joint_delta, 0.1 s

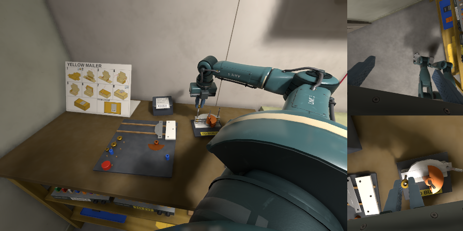R joints 77 95 -77 98 -98 82 48, 375 -574 134, 15 -15 -98, -70 -71 0, 14. L joints -14 126 26 89 125 -98 14, 402 421 359, 0 0 -100, 0 -100 0, 110. Torso joints 377. Base. Head -48 37. Camera 87 -65 499, 53 -59 -60, -74 -67 0

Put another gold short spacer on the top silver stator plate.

R499499499500499498502493 B500500500
